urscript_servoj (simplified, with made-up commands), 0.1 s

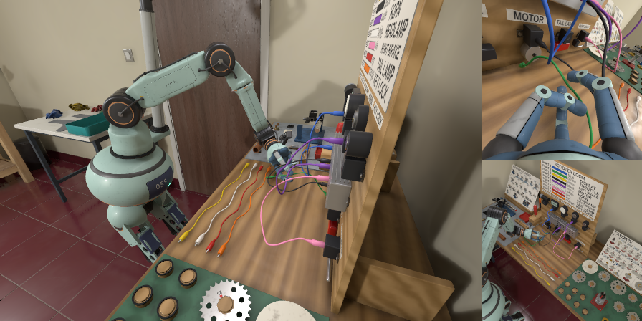R joints -31 55 96 -96 79 -103, 566 90 901, 64 -74 -21, -77 -61 -17, 28, tips 0 28 103, 16 9 147, -16 9 147. Torso joints 268. Base. Camera 658 -554 1305, -35 80 -48, 92 38 -4
servoj([-0.5480, 0.9529, 1.6727, -1.6687, 1.3855, -1.8053])
rq_move(205)
set_thumb([0.000, 0.028, 0.103])
set_index([0.016, 0.009, 0.147])
set_middle([-0.016, 0.009, 0.147])
set_torso([0.268])
set_base([0.000, 0.000, 0.0000])

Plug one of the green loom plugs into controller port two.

rq_move(231)
set_index([0.003, 0.002, 0.142])
set_middle([-0.002, 0.002, 0.142])
